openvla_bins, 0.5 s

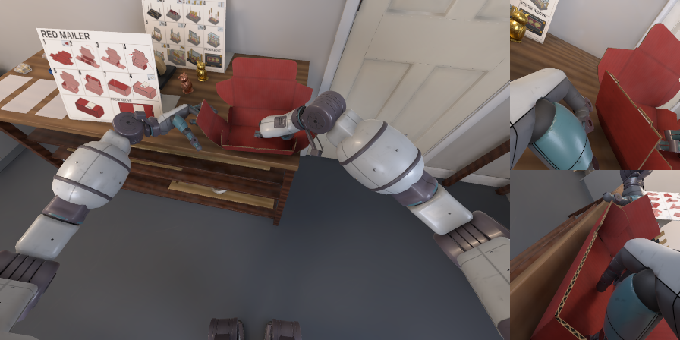R 65 -121 727, 3 7 100, -99 -10 4, 46, tips 16 13 152, 20 103 154, 9 54 92. L -170 -155 733, 89 37 27, -20 85 -49, 116, tips 24 37 141, 30 -47 86, 6 -152 145. Base. Camera 1345, 0 -54 -84

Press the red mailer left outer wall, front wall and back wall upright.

128 128 128 128 128 128 103 128 128 128 128 128 128 128 128 128 154 135 134 128 128 128 254 128 128 128 128 128 128 128 121 127 128 128 128
